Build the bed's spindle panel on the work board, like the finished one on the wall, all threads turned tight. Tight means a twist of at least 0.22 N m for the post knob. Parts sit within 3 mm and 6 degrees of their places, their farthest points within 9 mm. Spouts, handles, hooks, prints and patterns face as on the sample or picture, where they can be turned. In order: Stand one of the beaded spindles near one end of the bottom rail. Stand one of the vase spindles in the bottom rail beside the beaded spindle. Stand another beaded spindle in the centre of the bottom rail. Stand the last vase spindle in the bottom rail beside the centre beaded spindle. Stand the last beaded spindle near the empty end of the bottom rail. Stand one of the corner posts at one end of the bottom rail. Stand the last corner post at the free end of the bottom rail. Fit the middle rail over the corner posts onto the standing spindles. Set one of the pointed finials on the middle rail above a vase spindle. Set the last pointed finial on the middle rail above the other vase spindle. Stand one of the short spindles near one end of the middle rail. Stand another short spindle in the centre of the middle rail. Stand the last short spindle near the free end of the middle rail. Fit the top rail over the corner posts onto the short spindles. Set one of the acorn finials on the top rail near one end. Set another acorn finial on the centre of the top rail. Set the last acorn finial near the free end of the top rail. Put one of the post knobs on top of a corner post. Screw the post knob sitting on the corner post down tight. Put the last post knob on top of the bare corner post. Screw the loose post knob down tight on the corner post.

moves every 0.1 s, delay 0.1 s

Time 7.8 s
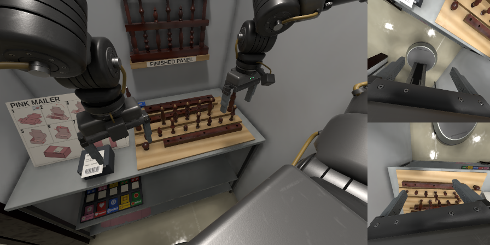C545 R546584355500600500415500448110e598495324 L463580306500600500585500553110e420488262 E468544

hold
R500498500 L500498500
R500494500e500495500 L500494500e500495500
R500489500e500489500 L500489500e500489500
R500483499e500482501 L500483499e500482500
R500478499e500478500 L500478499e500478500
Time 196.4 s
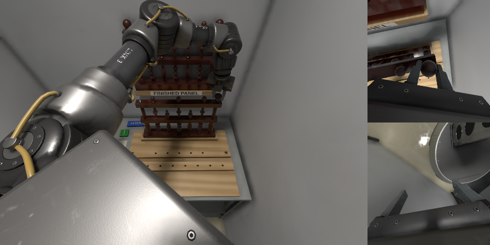C551 R550752175499600502423498564110e557629136 L543625393509599513591497459034e482539365 E539550

L498503502500502500500
L498503501
L498502501500499501500
L498503501499496501500
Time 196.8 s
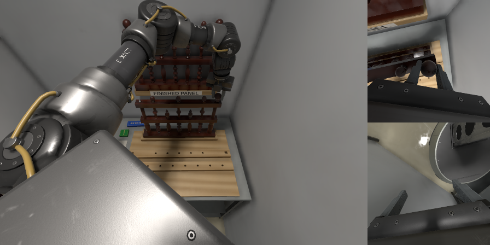C551 R550752175499600502423498564110e557629136 L543625393510599513591496458034e481539365 E539550

hold
L499503500500501500500
L500503499500503500500
L500503500500503500500
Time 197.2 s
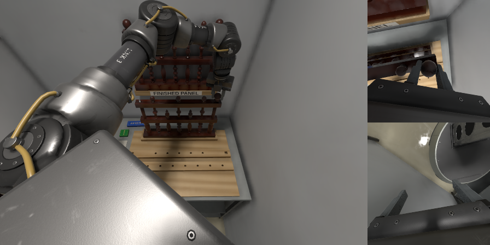C551 R550752175499600502423498564110e557629136 L542625393509599513591497459034e481539365 E539550

L499503501499500500500
L500503501500497500500
L501503500500496500500
L501503500500500501500
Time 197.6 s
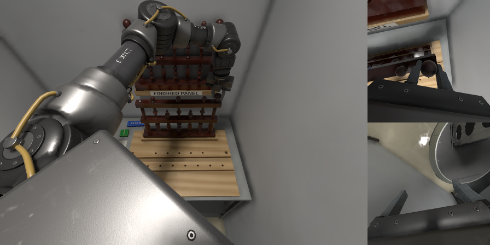C551 R550752175499600502423498564110e557629136 L542625393509599513592497460034e481539365 E539550

L501503500499503500500
L500503500499503500500
L500503499500501500500
L500503499500498500500
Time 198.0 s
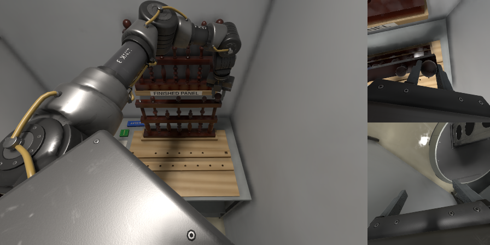C551 R550752175499600502423498564110e557629136 L543625393509599512591496458034e481539365 E539550

L500503500500496500500
L500503500499499500500
L499503500499502500500
L499503499500504500500
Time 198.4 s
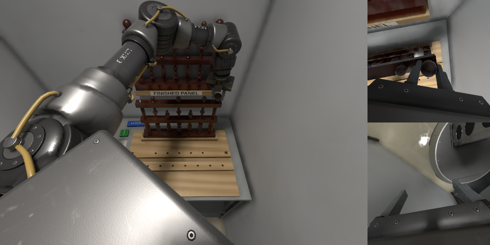C551 R550752175499600502423498564110e557629136 L543625393509599513592497460034e481539365 E539550

L499503500500502500500
L498503501500498501500
L498503502499496501500
L499503501
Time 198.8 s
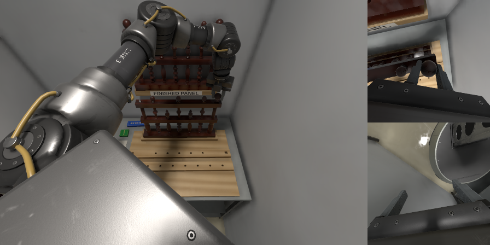C551 R550752175499600502423498564110e557629136 L542625393509599513591497460034e481539365 E539550

L500503500500501500500
L501503501500504500500
hold
L501503501499499500500
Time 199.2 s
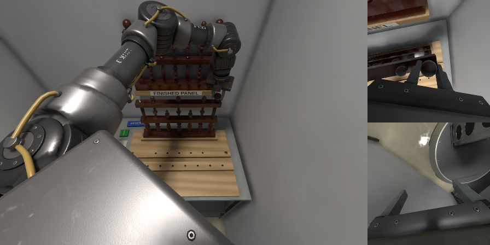C551 R550752175499600502423498564110e557629136 L543625393509599513591497458034e481539365 E539550

L501503500500496500500
L502503500
L502503499500501500500
L502503498500504500500
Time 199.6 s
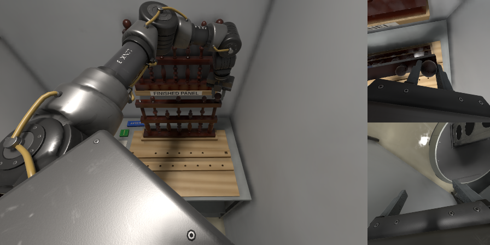C551 R550752175499600502423498564110e557629136 L543625393509599513592497461034e482540365 E539550

hold
L499503499499500500500
L499503499499497500500
L498503500499497500500
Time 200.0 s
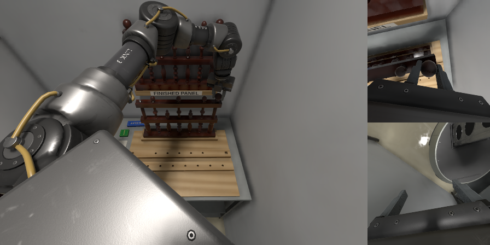C551 R550752175499600502423498564110e557629136 L543625393509599513591497459034e481540365 E539550

L498503499500500500500
L498503500500503500500
L498503500
L497503501
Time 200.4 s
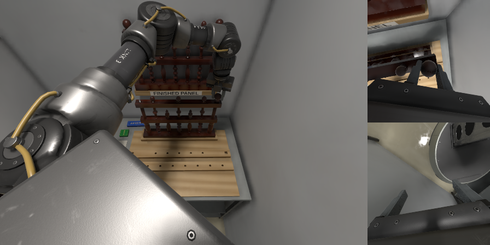C551 R550752175499600502423498564110e557629136 L542625393510599513591497458034e480540365 E539550

L498503502499498501500
L499503502499496501500
L499503502500498500500
L499503502500502500500
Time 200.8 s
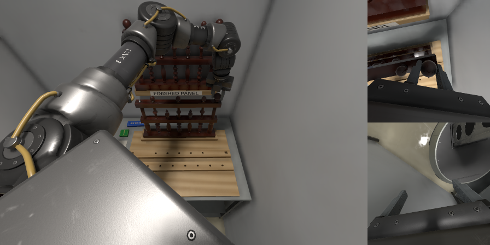C551 R550752175499600502423498564110e557629136 L542625393509599513592497461034e481540365 E539550

L500503501500504500500
L501503502
L501503502500498500500
L501503501499496500500
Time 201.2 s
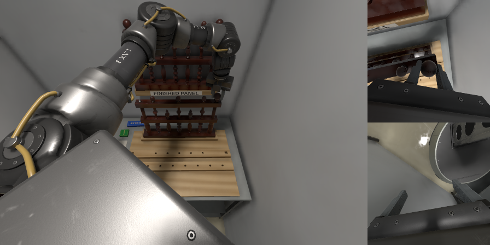C551 R550752175499600502423498564110e557629136 L542625394509599513591497458034e481540365 E539550

L502503500
L503503500500501500500
L502503499500504500500
hold
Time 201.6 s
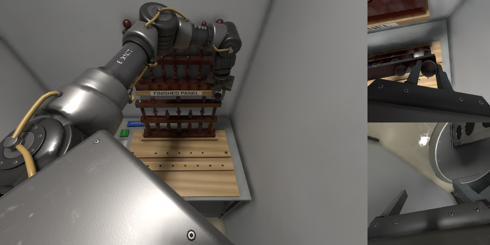C551 R550752175499600502423498564110e557629136 L543625394509599513591497460034e482540365 E539550

L501503499500500500500
L502503499500497500500
L501503498500497500500
L501503498499500500500
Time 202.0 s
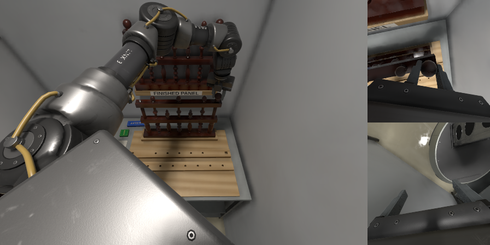C551 R550752175499600502423498564110e557629136 L543625393509599513592497460034e482540365 E539550

L500503498499503500500
L500503499499503500500
L500503499500501500500
L499503499500497500500
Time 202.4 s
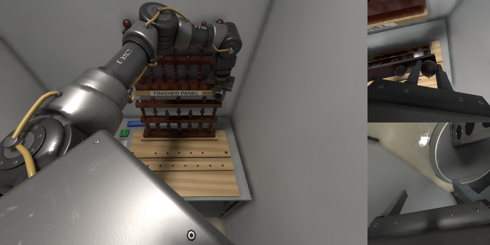C551 R550752175499600502423498564110e557629136 L543625393509599513591497458034e481540365 E539550

L498503499
L498503499499499500500
L498502500499502501500
L497503500499503501500
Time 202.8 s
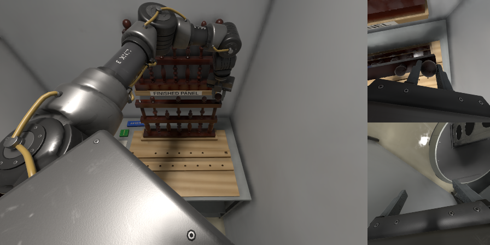C551 R550752175499600502423498564110e557629136 L543625392510599513592496460034e481540365 E539550

L496503501
L496503501500498500500
L497503501500496500500
L498503502500498500500
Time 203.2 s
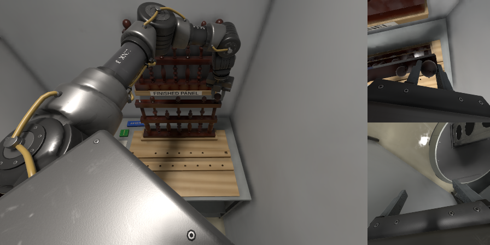C551 R550752175499600502423498564110e557629136 L542625393510599513592496460034e480540365 E539550

L498503502500502501500
L498503502500504501500
hold
hold
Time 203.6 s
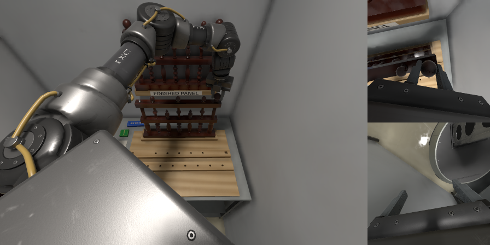C551 R550752175499600502423498564110e557629136 L542625393510599513591497458034e480540365 E539550

hold
L499500501500499500500
L498500501499498500500
hold
hold
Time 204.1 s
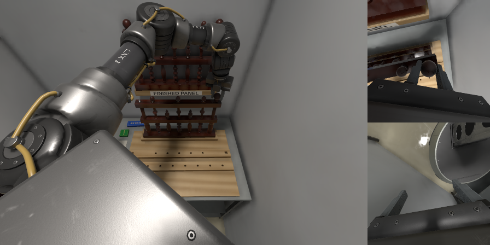C551 R550752175499600502423498564110e557629136 L542625393509599512591496459034e480540365 E539550

L500500500
hold
hold
L500502500
L500503500
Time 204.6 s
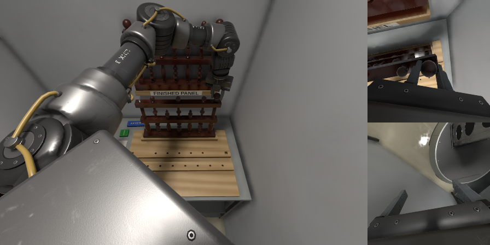C551 R550752175499600502423498564110e557629136 L541625393509599512591496459034e480540365 E539550

L500504500
L500503500
hold
hold
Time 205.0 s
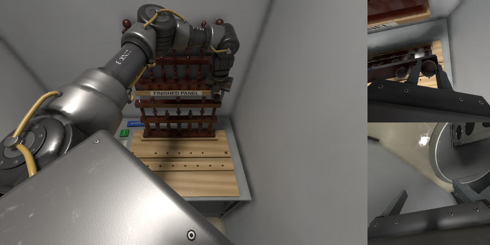C551 R550752175499600502423498564110e557629136 L542627393509599512591497459034e480541365 E539550

hold
hold
L500500500500500500516
hold
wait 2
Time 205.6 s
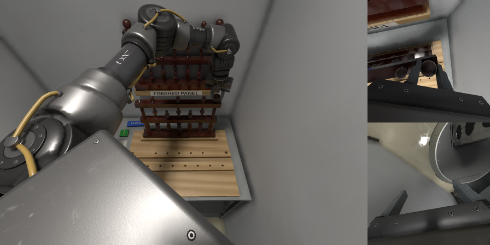C551 R550752175499600502423498564110e557629136 L542627393509599512591497459049e480541365 E539550

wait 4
L500500500500499500500
L499500500498494501500
L499501499495488503500
L500501499494484504500
